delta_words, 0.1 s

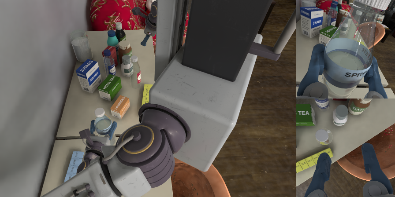R -9 500 787, -32 88 35, 23 -28 93, 50. L -158 615 399, 8 7 99, 100 0 -8, 62. Base. Camera 1536, 0 76 65, 100 0 0

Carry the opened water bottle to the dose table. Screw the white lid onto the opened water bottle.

R right 0 tipaway 0 L left 4 down 34 near 29 tipaway 0 close 9 B500500500
